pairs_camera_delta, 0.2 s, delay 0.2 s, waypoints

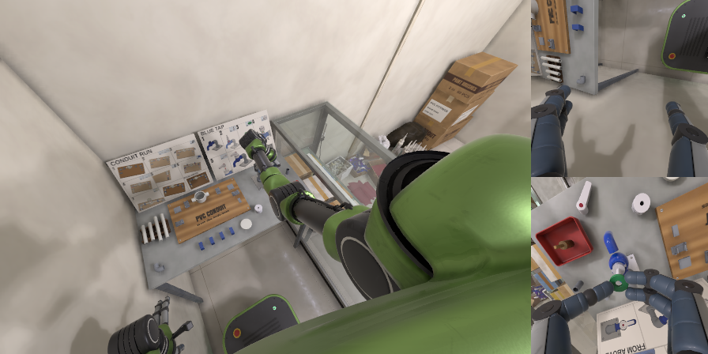R 6 -28 1026, -1 59 80, -98 14 -11, 13, tips 0 -16 129, 12 15 131, -12 14 130. L -296 467 635, -21 23 95, 43 89 -12, 126, tips 0 75 145, 12 -74 147, -12 -74 147. Camera 983, 0 -60 -80

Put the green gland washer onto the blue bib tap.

R: position x=+0 y=+12 z=+16 grip=-13 thumb thumb_x=+0 thumb_y=+4 thumb_z=-2 index index_x=+0 index_y=-2 index_z=+0 middle middle_x=+0 middle_y=-1 middle_z=+0 | L: position x=+0 y=+0 z=+0
